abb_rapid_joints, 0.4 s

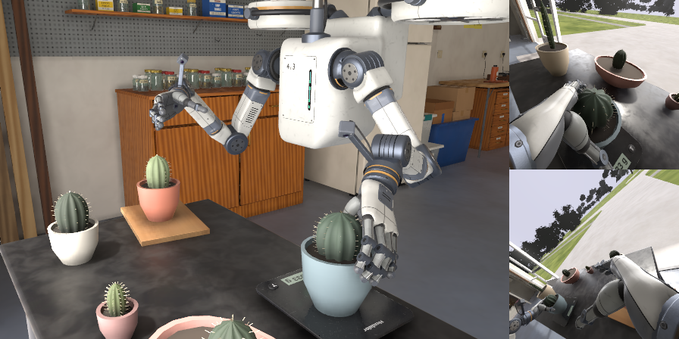R joints 11 20 6 124 -106 69 -130, 424 -63 269, -3 97 -23, 100 2 -1, 96, tips 15 -12 123, 21 106 124, 4 106 125, -13 107 122, -28 104 102. L joints -9 37 33 104 34 -60 59, 443 475 107, 57 -29 -77, -46 -89 0, 96, tips 15 35 108, 21 -133 104, 4 -131 108, -13 -130 105, -31 -125 83. Torso joints 488. Camera 930 913 420, -58 -77 -26, -80 60 1
T_ROB_R: MoveAbsJ [11.1,20.3,6.0,124.1,-105.6,68.7,-129.6], vmax, fine, tool0;
T_ROB_R: g_MoveTo 96.0;
T_ROB_R: Set_thumb [14.9,-12.0,123.1];
T_ROB_R: Set_index [21.1,105.6,124.2];
T_ROB_R: Set_middle [3.9,106.3,125.3];
T_ROB_R: Set_ring [-12.6,106.7,121.6];
T_ROB_R: Set_little [-28.2,104.3,102.2];
T_ROB_L: MoveAbsJ [-8.8,36.8,33.3,103.6,34.5,-60.2,58.6], vmax, fine, tool0;
T_ROB_L: g_MoveTo 96.0;
T_ROB_L: Set_thumb [15.4,35.2,107.5];
T_ROB_L: Set_index [21.4,-133.4,103.6];
T_ROB_L: Set_middle [4.0,-130.6,107.8];
T_ROB_L: Set_ring [-12.7,-129.8,104.7];
T_ROB_L: Set_little [-30.7,-125.1,83.2];
Set_torso [488.2];

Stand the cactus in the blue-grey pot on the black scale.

T_ROB_L: MoveAbsJ [-11.5,39.2,38.7,106.4,38.7,-64.2,57.6], vmax, fine, tool0;
T_ROB_L: Set_thumb [15.5,35.8,106.4];
T_ROB_L: Set_index [21.4,-129.8,106.8];
T_ROB_L: Set_middle [4.1,-130.5,107.9];
T_ROB_L: Set_ring [-12.8,-130.4,104.0];
T_ROB_L: Set_little [-30.3,-125.0,83.5];
